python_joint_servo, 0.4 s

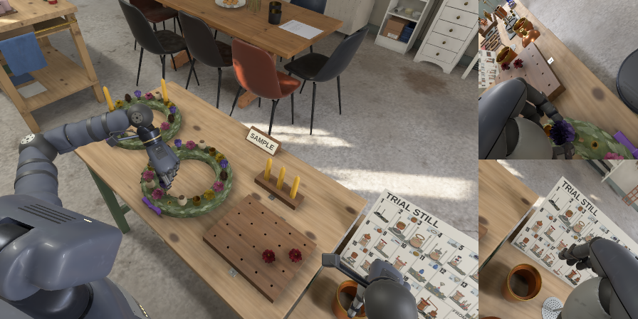R joints 91 82 -65 119 80 -83 37, 469 -363 216, 0 0 -100, 100 0 0, 96, tips 15 -12 123, 21 106 124, 4 106 125, -13 107 122, -28 104 102. L joints 67 70 -56 111 119 -85 -57, 409 255 121, 0 0 -100, 15 99 0, 15, tips 15 -26 124, 15 -67 125, 7 -45 63, -10 -42 56, -22 -41 51. Torso joints 649. Base. Camera 104 -287 869, 53 42 -73, 65 -76 4
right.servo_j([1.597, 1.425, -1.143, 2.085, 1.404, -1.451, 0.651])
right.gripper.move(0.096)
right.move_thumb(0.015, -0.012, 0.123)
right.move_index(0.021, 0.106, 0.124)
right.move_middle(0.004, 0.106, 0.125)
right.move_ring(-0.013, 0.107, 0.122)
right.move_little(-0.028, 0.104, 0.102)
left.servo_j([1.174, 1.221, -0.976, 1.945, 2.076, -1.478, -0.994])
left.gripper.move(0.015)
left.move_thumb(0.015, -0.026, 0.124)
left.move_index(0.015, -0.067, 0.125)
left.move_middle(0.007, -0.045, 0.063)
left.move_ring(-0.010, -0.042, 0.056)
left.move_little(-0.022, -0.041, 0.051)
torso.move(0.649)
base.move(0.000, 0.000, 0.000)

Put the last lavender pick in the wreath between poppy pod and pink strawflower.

left.servo_j([1.093, 1.229, -1.002, 1.951, 2.028, -1.407, -1.050])
left.gripper.move(0.000)
left.move_thumb(0.015, -0.034, 0.122)
left.move_index(0.016, -0.060, 0.123)
left.move_middle(0.007, -0.045, 0.062)
left.move_ring(-0.011, -0.042, 0.056)
left.move_little(-0.021, -0.041, 0.051)
